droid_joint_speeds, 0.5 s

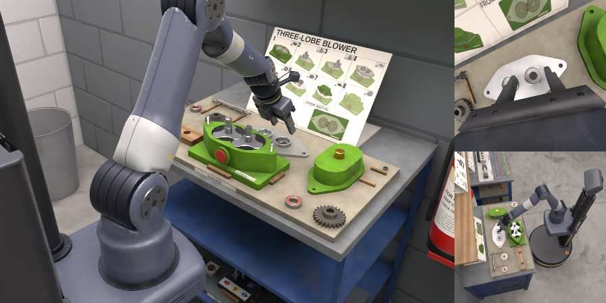R joints -13 40 84 -16 28 -152, 632 98 90, 50 -2 -87, -6 -100 0, 58. Torso joints 526. Base. Camera -256 -579 685, 59 61 -53, 72 -70 0

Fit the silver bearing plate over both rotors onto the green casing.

[0.01, 0.07, -0.01, -0.03, -0.05, 0.03, 0.47, 0.000, 0.000, 0.000, 0.000]
